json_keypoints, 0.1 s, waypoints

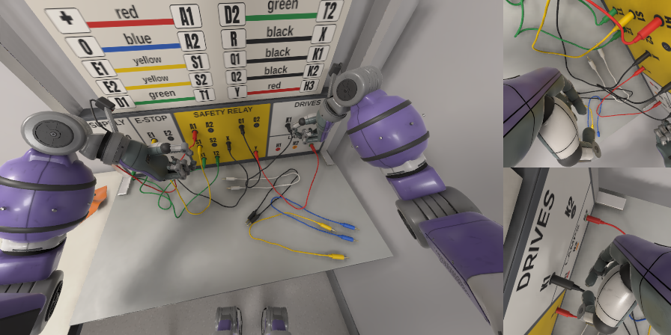R 557 -134 1001, 25 77 -59, 12 -63 -77, 2, tips 16 35 106, 19 58 108, 7 45 63, -10 43 56. L 398 131 1062, 12 -99 -7, -5 -7 100, 11, tips 17 -28 107, 17 -66 108, 7 -43 74, -10 -40 66. Base. Head 0 52. Camera 137 0 1362, 62 0 -79, 0 -100 0
{"right": {"points": [527.5, -226.7, 1071.8, 555.7, -127.5, 1009.4, 558.3, -141.2, 992.7], "thumb": [16.2, 34.9, 105.7], "index": [18.7, 58.2, 108.2], "middle": [6.7, 45.1, 62.5], "ring": [-10.2, 43.2, 56.0]}, "left": {"points": [383.2, 249.9, 1069.8, 396.9, 129.9, 1077.5, 398.6, 132.1, 1046.4], "thumb": [17.3, -28.4, 106.9], "index": [17.4, -66.0, 108.0], "middle": [6.5, -43.2, 74.5], "ring": [-10.2, -40.0, 65.8]}, "base": [0.0, 0.0, 0.000], "head": [-0.001, 0.908]}

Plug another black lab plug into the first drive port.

{"right": {"points": [501.5, -234.2, 1078.4, 514.4, -130.1, 1018.0, 522.0, -150.2, 993.7], "thumb": [16.2, 25.9, 106.7], "index": [16.7, 67.2, 108.2], "middle": [6.7, 44.1, 67.5], "ring": [-10.2, 41.2, 61.0]}, "left": {"points": [383.3, 249.9, 1070.2, 397.0, 129.9, 1078.0, 398.7, 132.2, 1046.7], "thumb": [17.3, -28.5, 106.8], "index": [17.1, -66.7, 107.8], "middle": [6.5, -43.3, 73.8], "ring": [-10.0, -40.3, 65.4]}, "base": [-0.3, 0.1, 0.000], "head": [0.003, 0.899]}
